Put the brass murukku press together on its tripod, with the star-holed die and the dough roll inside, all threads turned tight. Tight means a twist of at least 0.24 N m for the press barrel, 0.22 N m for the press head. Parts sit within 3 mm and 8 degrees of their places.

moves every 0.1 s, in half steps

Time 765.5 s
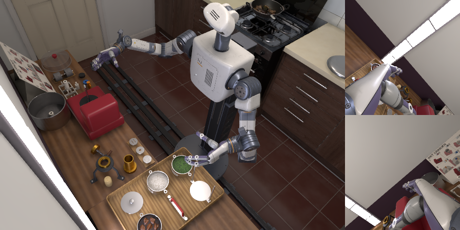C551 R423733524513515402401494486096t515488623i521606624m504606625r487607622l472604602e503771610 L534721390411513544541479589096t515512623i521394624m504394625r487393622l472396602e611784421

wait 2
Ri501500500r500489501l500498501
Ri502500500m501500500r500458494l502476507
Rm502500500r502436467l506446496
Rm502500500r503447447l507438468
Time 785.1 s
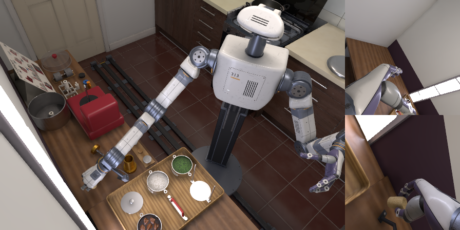C551 R420788382464589527440500420029t516524624i524567625m506568625r490541560l479540555e491749461 L631701354401513491489479597096t515512623i521394624m504394625r487393622l472396602e681764420

R524414554498462499500r499501499e465514597
R528426565500462500500
R534438577502462501500
R538450582502462501500
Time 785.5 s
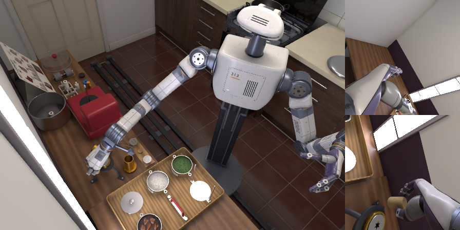C551 R426772395457589516463499407028t515524624i523567625m506568625r490542559l478540554e485751482 L631701354401513491489479597096t515512623i521394624m504394625r487393622l472396602e681764420

R534472577502468501500
R526502558503478500500
R516518535501486498500
R506514515
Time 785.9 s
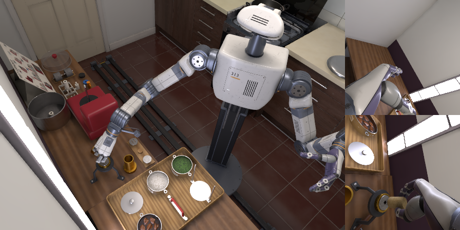C551 R431770407454588509481500402028t515524624i523567625m506567625r490542559l478540554e484751499 L631701354401513491489479597096t515512623i521394624m504394625r487393622l472396602e681764420

hold
hold
hold
R502512501
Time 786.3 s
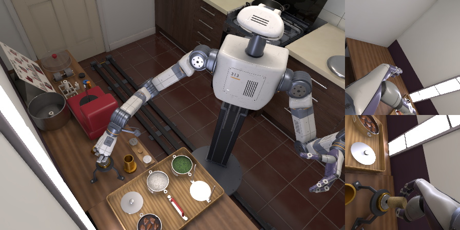C551 R431771407454588509481500402028t515524624i523567625m506567625r490542559l478540554e484751500 L631701354401513491489479597096t515512623i521394624m504394625r487393622l472396602e681764420

R503522500
R503526500
R500518500
R500510500
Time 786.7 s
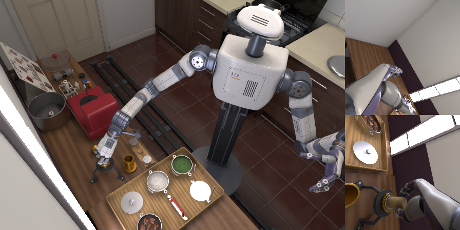C551 R432775407454588509481500402028t515524624i523567625m506567625r490542559l478540554e485752501 L631701354401513491489479597096t515512623i521394624m504394625r487393622l472396602e681764420

hold
hold
hold
Rt501504499i500498499m500499500
R500500500502498501500t500501500i500499500
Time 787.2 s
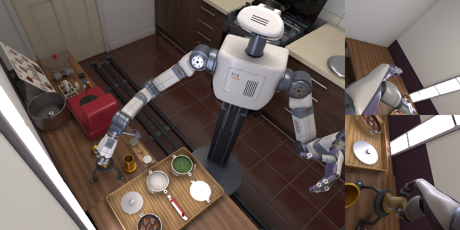C551 R432775407454588509481500402028t515524624i523567625m506567624r490542559l478540554e485752501 L631701354401513491489479597096t515512623i521394624m504394625r487393622l472396602e681764420

Rt500499500i500501500m500501500
Rt500497500i500503500m500503500
Rt500495500i500505500m500506500
R500496500500500497500t500483500i500518500m500517500r500499503l500500502
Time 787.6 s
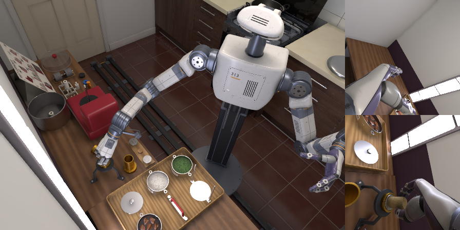C551 R432775407454588509482501402033t515522624i524569625m506570625r490542559l478540554e485752501 L631701354401513491489479597096t515512623i521394624m504394625r487393622l472396602e681764420

R508468503501496493500t500485500r500498503
R518440506503490487500t500489500m500512500r500498504
R546448513504480478500r500499503l500500502
R574480519506472469500
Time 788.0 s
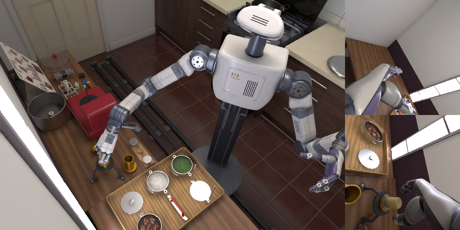C551 R437767408461592507489503401064t515507625i524586625m506586625r490540563l478540556e482748501 L631701354401513491489479597096t515512623i521394624m504394625r487393622l472396602e681764420

R584516522505468464500r500500502
R581540522504466462500r500500502l501500502e516514522
R571558519501466463500e524522518
R561566516498466463500
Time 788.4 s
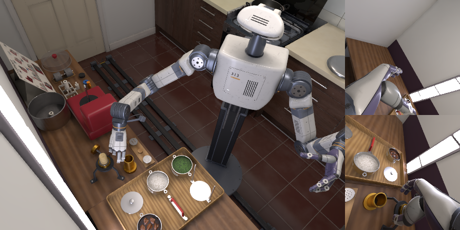C551 R454774413483599503514505401064t515507625i524586625m506586625r490540566l478540558e484750506 L631701354401513491489479597096t515512623i521394624m504394625r487393622l472396602e681764420

R540564511498472470500l500499501
R521556506497480478500
R509534502498488486500
hold
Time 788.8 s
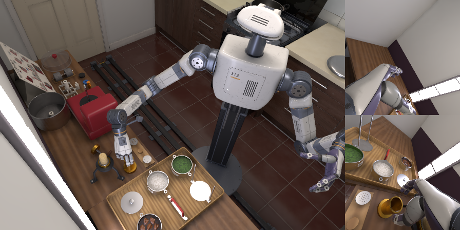C551 R460785414500600500530500404064t515507625i524586625m506586625r490540566l478539559e487753506 L631701354401513491489479597096t515512623i521394624m504394625r487393622l472396602e681764421

R500500500l501500500
hold
hold
R499524502t500504500i500495500m500495500
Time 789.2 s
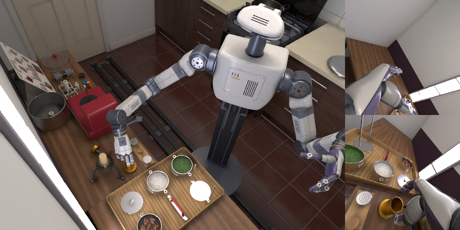C551 R460785414500600500530500405064t515507625i524586625m506586625r490540566l479539559e487753506 L631701354401513491489479597096t515512623i521394624m504394625r487393622l472396602e681764421

R499546502
R502546501t500504500i500495500
R500528500t500504500i500495500m500495500
Rt500504500i500495500
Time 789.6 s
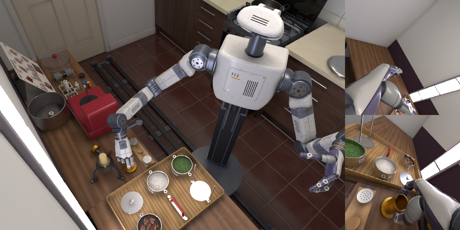C551 R460792414500600500530500405055t515511625i523580625m506581625r490540566l479539559e489755506 L631701354401513491489479597096t515512623i521394624m504394625r487393622l472396602e681764421

Rt500504500i500495500m500496500
R500500500t500504500i500495500m500496500
Rt500504500i500495500m500496500
Rt500499500i500499500m500496500
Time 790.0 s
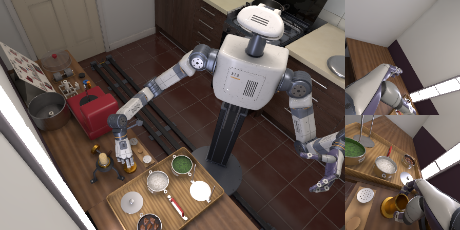C551 R460793414500600500530500405047t515514625i524575625m506575625r490540566l479539559e489755506 L631701354401513491489479597096t515512623i521394624m504394625r487393622l472396602e681764421

Rt500501500m500500501
Rt501512498i499495499m500496499r500501499l500500499
Rt502524495i499489498m500491497r500500497l500500497
Rt502530493i499486497m500487496
Ri499486497r500500497
Rt502529493i498484497m499485496r500500497l501501498
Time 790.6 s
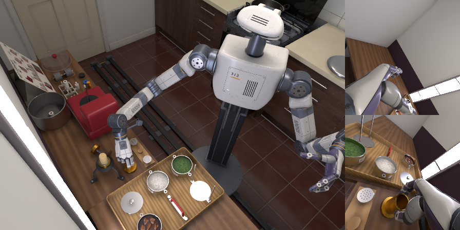C551 R460793414500600500530500405043t515517624i524574625m507575625r490540563l479539557e489755506 L631701354401513491489479597096t515512623i521394624m504394625r487393622l472396602e681764421

Rl501501498
Rr500500497l501501498
Rm500486496r500501497l500500498
hold
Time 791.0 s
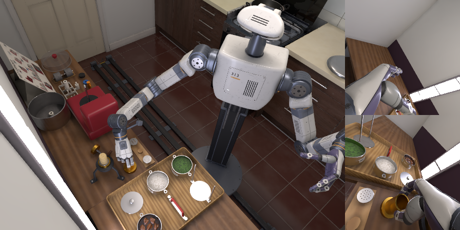C551 R460793414500600500530500405042t515516624i523573625m506574625r490540560l479541554e489755506 L631701354401513491489479597096t515512623i521394624m504394625r487393622l472396602e681764421

Rr500501497l500500498
hold
hold
R500474500500498500500t502530492r500501499l500501499
R500444500500494500500
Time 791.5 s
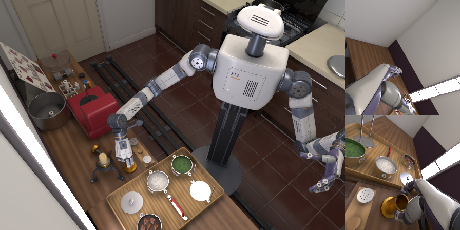C551 R460791414500600500530500405042t515516624i523573625m506574625r490541557l478541552e488755506 L631701354401513491489479597096t515512623i521394624m504394625r487393622l472396602e681764421

R498412499499482502500
R500392500500470500500r499501499
R500384500500464500500
R498384499500462500500
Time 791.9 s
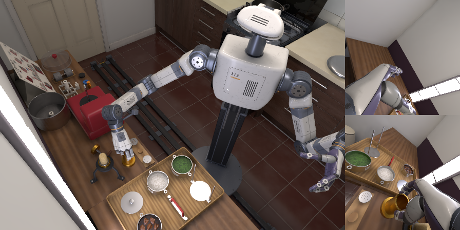C551 R460772414500600500547500412042t515517624i523573626m506574625r490542556l478541551e480747503 L631701354401513491489479597096t515512623i521394624m504394625r487393622l472396602e681764421

R488386496500462500500e458450450
R474390495501462498500
R449406488501462498500e456426433
R425426482501464498500e453406433
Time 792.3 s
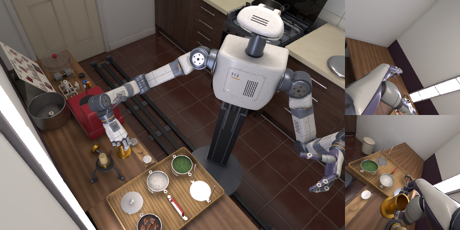C551 R455750413500600500569500427042t515517624i523573626m506574625r489542556l478542551e472735492 L631701354401513491489479597096t515512623i521394624m504394625r487393622l472396602e681764420

R407456479500466500500e462406428
R403478478500468500500e475408418
R419496480499474502500e491428417
R437508484499482502500e502442426
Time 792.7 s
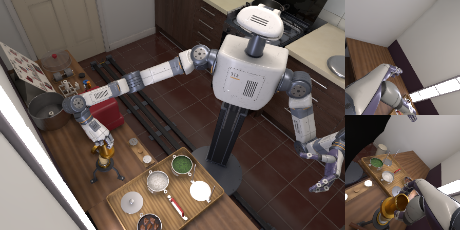C551 R436745409501600500583499444042t515517624i523573626m506574625r489542556l478542551e466717476 L631701354401513491489479597096t515512623i521394624m504394625r487393622l472396602e681764420

R463512492500490503500
R487506497500496503500
R498500499
hold
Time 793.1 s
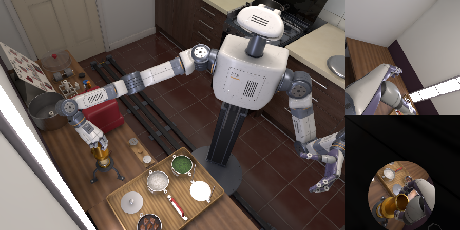C551 R431747408500600500586500448042t515517624i523573626m506574625r489542556l478542551e467712470 L631701354401513491489479597096t515512623i521394624m504394625r487393622l472396602e681764420

hold
R503516500
R503536500
R503550500
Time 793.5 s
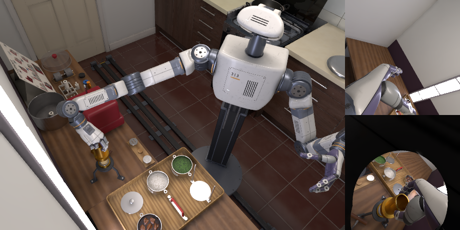C551 R431750408500600500586500448042t515517624i523573626m506574625r489542556l478542551e467714470 L631701354401513491489479597096t515512623i521394624m504394625r487393622l472396602e681764420

R501552498
R500550500
R500546500
R502536501
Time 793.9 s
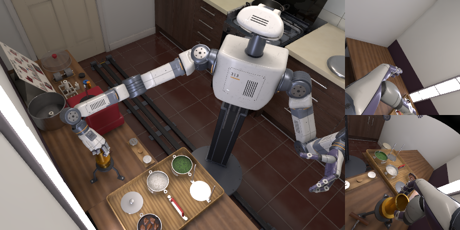C551 R431761408500600500586500448042t515517624i523573626m506574625r489542556l478542551e468718470 L631701354401513491489479597096t515512623i521394624m504394625r487393622l472396602e681764420

R502528501
R502522501
R500516500
R500508500
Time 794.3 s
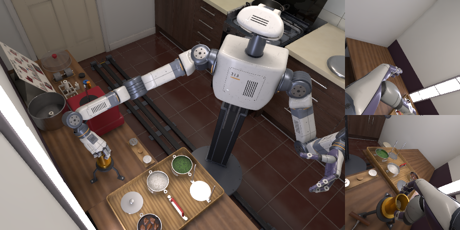C551 R431766408500600500585500448042t515516624i523573626m506574625r489542556l478542551e469719469 L631701354401513491489479597096t515512623i521394624m504394625r487393622l472396602e681764420

hold
hold
hold
R498504499500538500500
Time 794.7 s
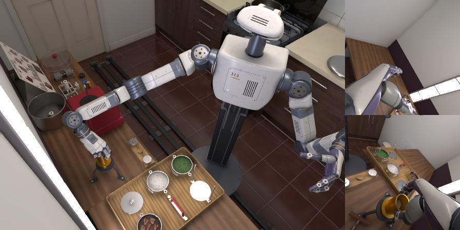C551 R431766408500600500584500446042t515516624i523573625m506574625r489542556l478542551e469719469 L631701354401513491489479597096t515512623i521394624m504394625r487393622l472396602e681764420

R497504498500576500500
R497504500500598500500e495550620
R497504500500602500500
R496504499500598500500
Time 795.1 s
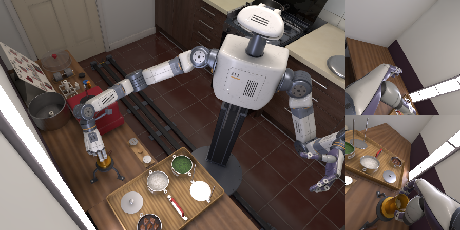C551 R431766407500600500533501406042t515516624i524573626m507574625r489542556l478542551e468728490 L632701354401513491489479597096t515512623i521394624m504394625r487393622l472396602e681764420

R497504500500594500500
R497504500498590499500
R497504500498584499500
R496504502500582500500
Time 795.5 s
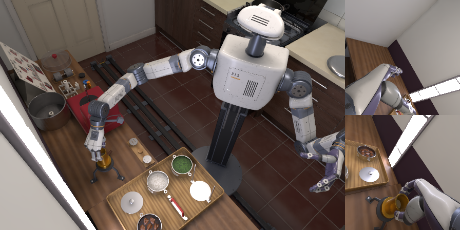C551 R431766407500600500480500402042t514516624i524573626m507574625r489542556l478542551e469729504 L632701354401513491489479597096t515512623i521394624m504394625r487393622l472396602e681764421

R496504502502584501500
R496504502502590501500
R498504503500598500500t503530493m499485495r500501500
R498504503500604500500
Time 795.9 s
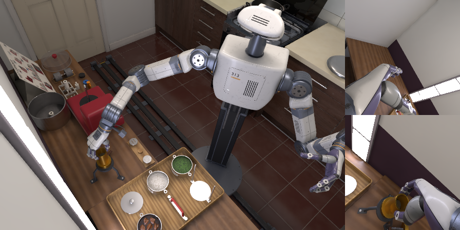C551 R431766407500600499420500440042t515516624i524573626m506574625r490543556l478542551e470732503 L632701354401513491489479597096t515512623i521394624m504394625r487393622l472396602e681764421

R498504503503608500500
R498504503503610500500
R499504504503612500500
R499504504503610500500
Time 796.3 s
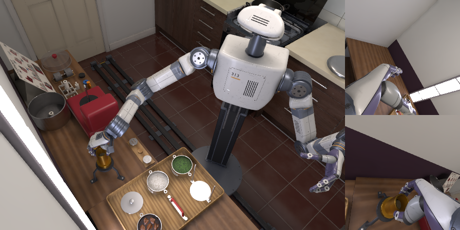C551 R430766408500600499400500503042t516516624i524573626m506573625r490543556l478542551e475740486 L632701354401513491489479597096t515512623i521394624m504394625r487393622l472396602e681764420

R500504503503604500500
R502504504503568500500
R502504504503526500500
hold
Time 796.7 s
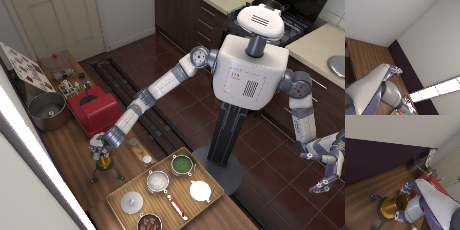C551 R430766408499600499413500550042t516516624i523573625m506573625r490543556l478542551e479740471 L631701354401513491489479597096t515512623i521394624m504394625r487393622l472396602e681764420

R500502503
hold
R502504501t500516498i500493499m500493498
Rt501500500i500500501m500499500
R500504503501496498500t500498500i500502500m500502500
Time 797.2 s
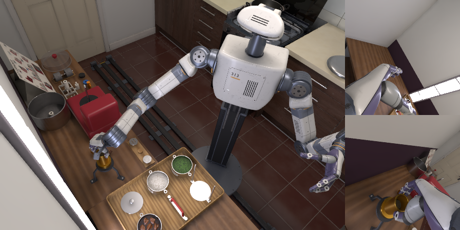C551 R430766408500600500413500550045t516514625i524574626m506574625r490543556l478542551e479740471 L631701354401513491489479597096t515512623i521394624m504394625r487393622l472396602e681764420

R502504501501492498500t500496500i499504500m500504500
R500504500500466500500t499494500i499509499m500508500r500499502l500499501
R498502499500426500500r500500504l500499504e476496577
R500500500500398500500t499499500i500505500m500504500r500498506l500499503
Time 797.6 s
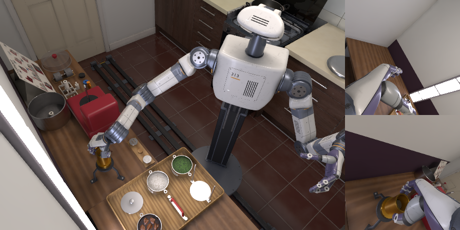C551 R430767408500600501402500517058t516509625i523582625m506581625r490542559l478540554e477741479 L631701354401513491489479597096t515512623i521394624m504394625r487393622l472396602e681764420

R502498501498388499500t499502500r500499503l501499506
R501498498498386499500i501499500r500500502l501499504
R500498497498384499500t500502500r500498503l501499504
R501498496498388499500
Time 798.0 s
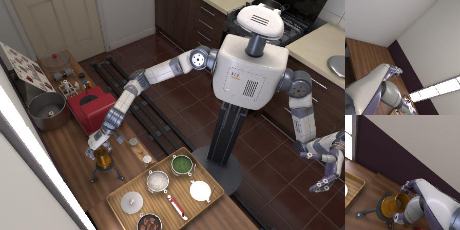C551 R430767408500600501419501442056t515511625i524581625m506582625r490540563l479539559e472735499 L631701354401513491489479597096t515512623i521394624m504394625r487393622l472396602e681764421

R501498498498394499500r500499503
R501498498497402500500
R500498500496410499500
R498498499497416498500r500500501
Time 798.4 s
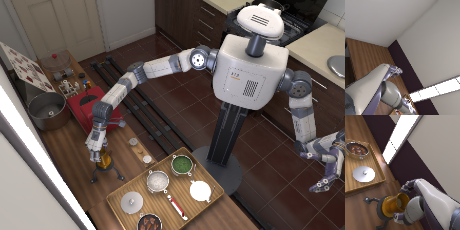C551 R431767408500600501474501404055t515511625i524581625m506582625r490540565l479539559e469728505 L631701354401513491489479597096t515512623i521394624m504394625r487393622l472396602e681764421

R498498499498416499500
R500498497498412499500
R501500498498406499500
R501500498498424499500
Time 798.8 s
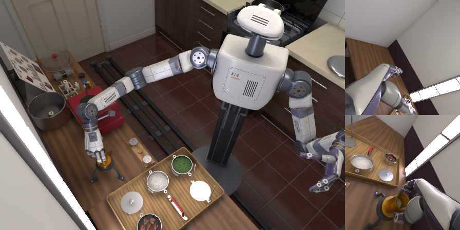C551 R431767408500600500535500406055t515511625i524581625m506582625r490540566l479539559e468728495 L631701354401513491489479597096t515512623i521394624m504394625r487393622l472396602e681764421

R501500498500458500500
hold
R502498501
hold
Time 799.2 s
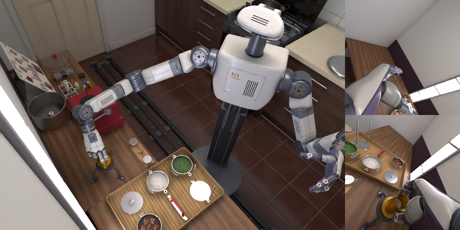C551 R431767407500600500545500411055t515511625i524581625m506582625r490540566l479539559e468727489 L631701354401513491489479597096t515512623i521394624m504394625r487393622l472396602e681764421

hold
Rt500505500i500495500m500495500
hold
Ri500495500m500495500
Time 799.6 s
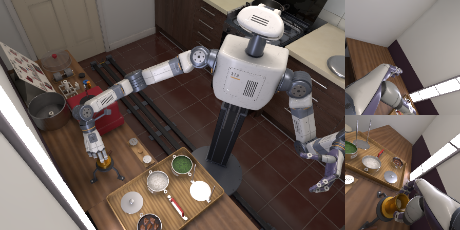C551 R431767407500600501544500410048t515514625i524577625m506578625r490540566l479539559e468727489 L631701354401513491489479597096t515512623i521394624m504394625r487393622l472396602e681764421

Rt500499500i500495500m500495500
R500500500i500495500m500495500
Ri500498500m500498500
Rt501513498i499495499m500495498r500501499l500500499
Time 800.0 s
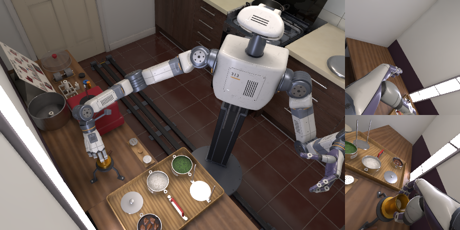C551 R431767407500600500544500410047t515513625i524574626m506574625r490540566l479539559e468727489 L631701354401513491489479597096t515512623i521394624m504394625r487393622l472396602e681764421

Rt502527495i498489498m500490497r500500497l500500497
R499500502500506500500t503536490i498484496m500485495l501500497
R499500502499536502500t503534491r500500497
R498500499499568502500t503535490i498481495m499482494r500500497l501501498
